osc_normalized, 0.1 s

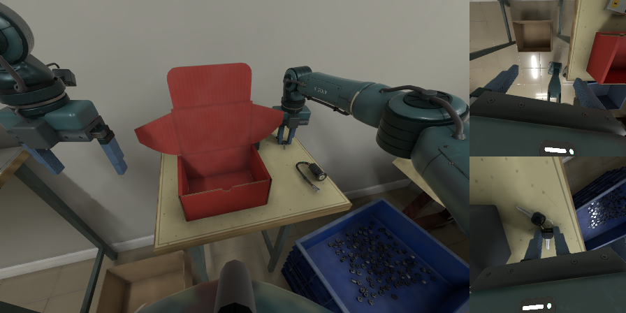R 639 -173 14, 0 0 -100, 4 -100 0, 23. L 359 271 159, 0 0 -100, 0 -100 0, 110. Base. Head 0 41. Camera 114 0 399, 75 0 -66, 0 -100 0

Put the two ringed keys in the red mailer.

[-0.001, -0.001, 0.067, 0.000, 0.000, 0.000, 1.00, 0.000, 0.000, 0.000, 0.000, 0.000, 0.000, -1.00, 0.000, 0.000, 0.000, 0.000, 0.000]
